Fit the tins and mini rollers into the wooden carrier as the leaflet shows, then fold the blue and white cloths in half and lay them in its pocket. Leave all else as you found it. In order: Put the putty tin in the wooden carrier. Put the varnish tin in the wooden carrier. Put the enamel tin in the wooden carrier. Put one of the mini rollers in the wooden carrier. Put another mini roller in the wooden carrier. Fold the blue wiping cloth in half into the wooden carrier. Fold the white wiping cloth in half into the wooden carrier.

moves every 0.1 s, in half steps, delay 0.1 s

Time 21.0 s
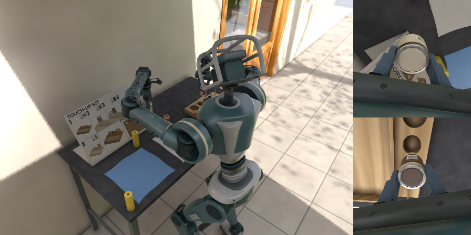C537 R545717624500600500410500543044e612674592 L455707561500600500521500402055e446656487

B499468458
B499470462
B499473465
B499476469
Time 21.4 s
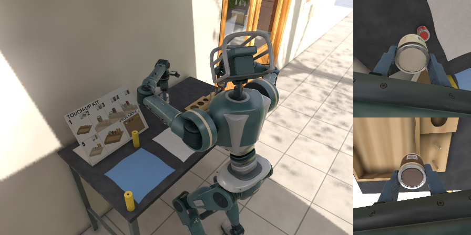C537 R577717634500600500416500554044e639674593 L479707583500600500508500400055e461656511

B499479473
B499483479
B500488484
B500492489
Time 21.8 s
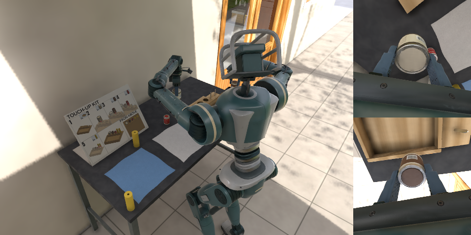C537 R598717638500600500421500561044e656674592 L496707596499600500499500400055e472656525

hold
hold
hold
hold
